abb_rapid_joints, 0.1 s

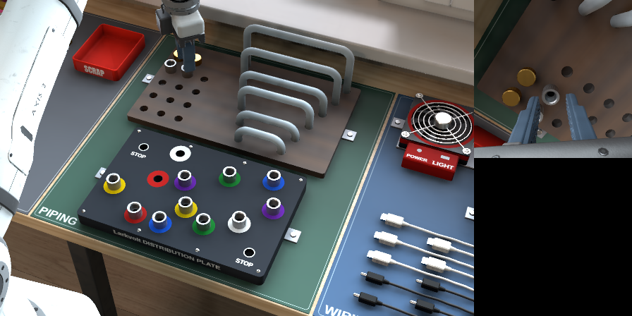R joints 2 60 68 0 51 53, 739 -20 42, 0 -1 -100, -81 -59 0, 30. Torso joints 495. Camera -251 -409 939, 64 19 -74, 27 -96 -1
MoveAbsJ [1.6,60.4,68.3,-0.4,51.4,52.5], vmax, fine, tool0;
g_MoveTo 29.6;
Set_torso [495.4];

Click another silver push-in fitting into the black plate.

MoveAbsJ [1.5,60.7,67.7,-0.3,51.4,52.5], vmax, fine, tool0;
